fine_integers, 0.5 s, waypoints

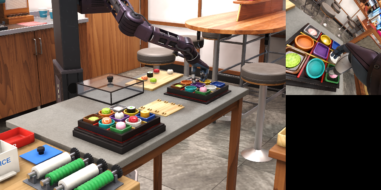R 417 -447 83, 0 0 -100, 96 27 0, 38, tips 12 14 105, 20 65 105, 5 65 105, -8 34 55, -18 34 50. Base. Camera -461 -1998 607, 34 88 -32, 93 -36 -1
41699,-44748,8255,-18972,-25023,-2,3835,1242,1374,10474,1957,6452,10521,532,6486,10533,-806,3410,5510,-1824,3359,4951,0,0,0

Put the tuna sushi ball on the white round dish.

39854,-24773,8429,-18270,-25509,-61,3787,1240,1440,10473,1952,6398,10519,529,6492,10529,-807,3417,5472,-1724,3267,5006,1,6,1
